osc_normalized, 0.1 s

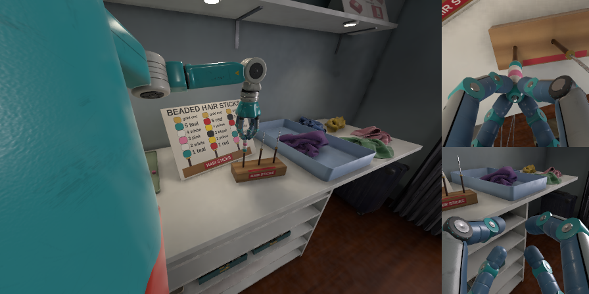R 320 -29 146, 85 53 0, 38 -61 -70, 30, tips 0 -22 123, 22 0 123, 0 21 123, -22 0 123. L 468 454 187, 1 1 -100, 96 28 1, 12, tips 0 12 122, 13 0 123, 0 -13 123, -13 0 123. Base. Head 58 28. Camera 124 77 406, 47 75 -47, 85 -53 0

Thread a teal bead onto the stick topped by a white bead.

[0.000, 0.000, 0.000, 0.000, 0.000, 0.000, 0.53, 0.000, 0.000, 0.000, 0.000, 0.000, 0.000, 0.000, 0.000, 0.000, 0.000, 0.000, 0.000, 0.000, -0.005, 0.002, 0.000, 0.000, 0.000, 1.00, 0.000, 0.000, 0.000, 0.000, 0.000, 0.000, 0.000, 0.000, 0.000, 0.000, 0.000, 0.000, 0.000, 0.000, 0.000, 0.000, 0.000]
